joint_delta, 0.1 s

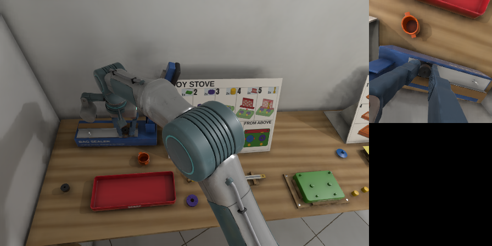R joints 1 43 72 0 65 34, 697 -14 81, 0 1 -100, 58 81 1, 24. Torso joints 56. Base. Camera 219 172 752, 43 -46 -78, -65 -76 9

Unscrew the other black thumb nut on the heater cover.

R500496507501499351492 B500500500
